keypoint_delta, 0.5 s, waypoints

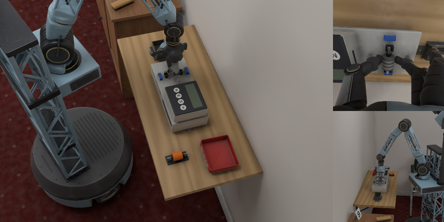R 62 1303 1072, 1 100 0, -28 0 96, 28, tips 0 -27 175, 30 108 169, 0 25 177, -30 108 169. Camera 2230, 3 84 54, 100 -3 0

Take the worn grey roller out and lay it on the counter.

R430476458496499513504499487t500521492i500489506m500467485r500489506
